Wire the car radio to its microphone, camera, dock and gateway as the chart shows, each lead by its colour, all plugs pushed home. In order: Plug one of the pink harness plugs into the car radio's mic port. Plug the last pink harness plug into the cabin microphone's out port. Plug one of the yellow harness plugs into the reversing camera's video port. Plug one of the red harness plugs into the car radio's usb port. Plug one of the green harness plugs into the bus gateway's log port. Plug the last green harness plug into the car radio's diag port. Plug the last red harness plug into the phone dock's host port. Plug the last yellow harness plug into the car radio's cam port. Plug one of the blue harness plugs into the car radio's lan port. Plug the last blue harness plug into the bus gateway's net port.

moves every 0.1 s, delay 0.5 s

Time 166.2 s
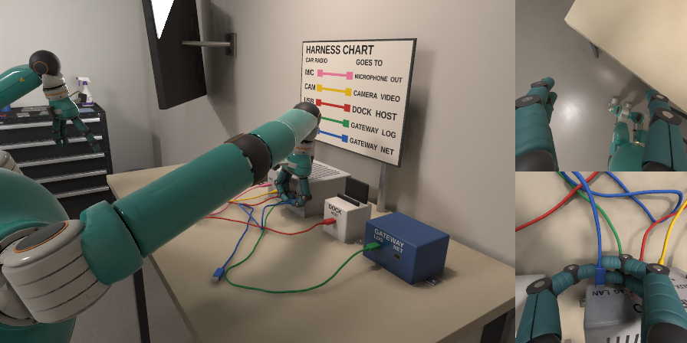C519 R524598477488599506445489583007t500485630i512507631m488511631e497549408 L370568511511597523590500457126t500575645i512426647m488426647e301551488

R508501503503500496500
R507501503502500497500
hold
hold
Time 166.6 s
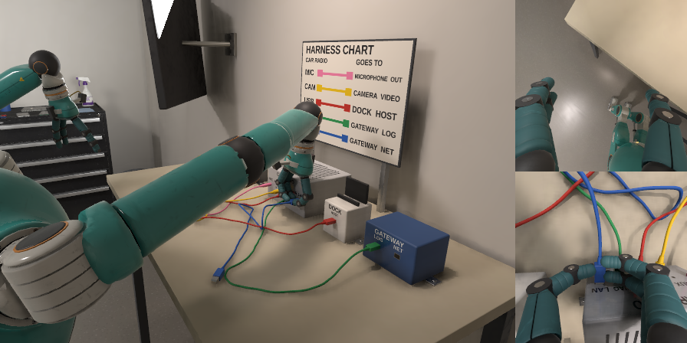C519 R525598477488599506445489583007t500485631i512508631m488510631e494551411 L370568511511597523590500457126t500575645i512426647m488426647e301551488

hold
hold
R505501502
R503501500t500515491i500489494m500489494
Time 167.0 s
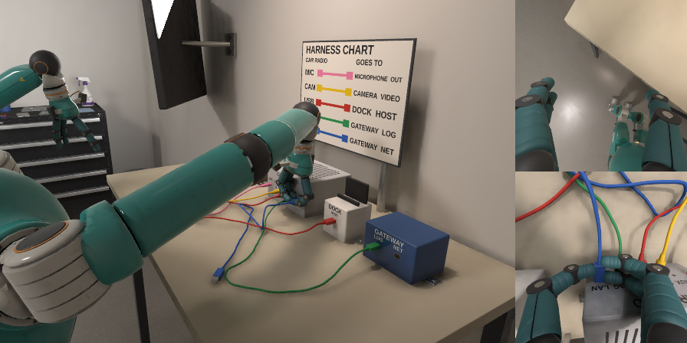C519 R526598478492599508445489583007t500485631i512507631m488510631e497548408 L370568511511597523590500457126t500575645i512426647m488426647e301551488

R502501500t500505497i500496498m500496498
Rt500499500i500501500m500501500
Rt500498500i500502500m500502500
Rt500496500i500504500m500503500
Rt500496500i500505500m500504500
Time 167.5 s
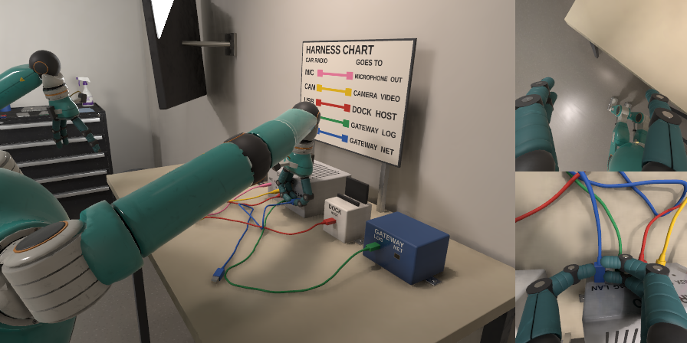C519 R526598478492599508445489583007t500485631i512507631m488510631e498548406 L370568511511597523590500457126t500575645i512426647m488426647e301551488

Rt500495499i500511500m500507500
Rt500500499i500511500m500507500
Ri500510499m500507500
Ri500502500
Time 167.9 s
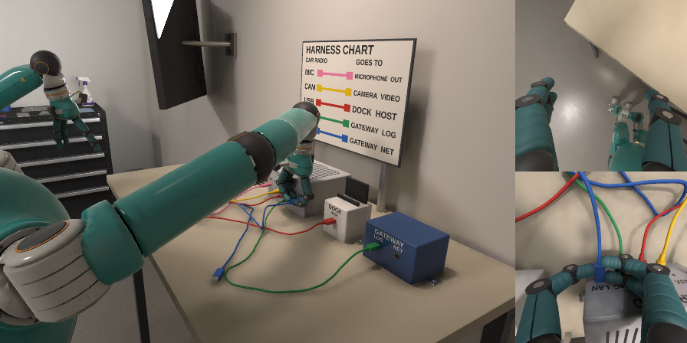C519 R526598478492599508445489583010t500483631i512508631m488512631e499547406 L370568511511597523590500457126t500575645i512426647m488426647e301551488

Ri500498500
Rt500501500m500504502
hold
hold
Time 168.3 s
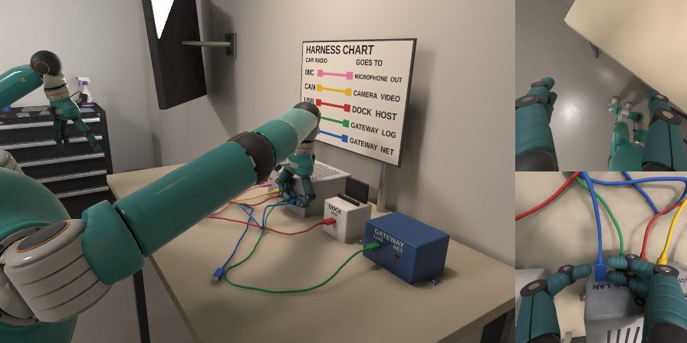C519 R527598478492599508445489583021t500479630i512518631m488516630e498548406 L370568511511597523590500457126t500575645i512426647m488426647e301551488

R497491500m500503503
R492482499
R485481497499501498500m500501501
R480487494497502497500t500495499i500505500m500503499
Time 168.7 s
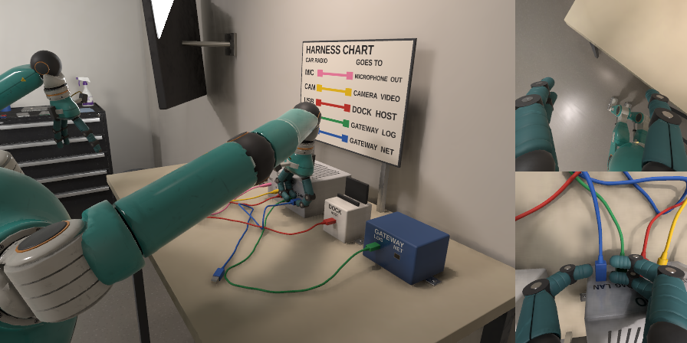C519 R526598477492599508445489583020t500481630i512518630m488518629e498548406 L370568511511597523590500457126t500575645i512426647m488426647e301551488

R480493495494503496500t500487501i500513500m500511499
R483496497493504495500t500487500i500514500
R490499499495503496500i500510500
hold
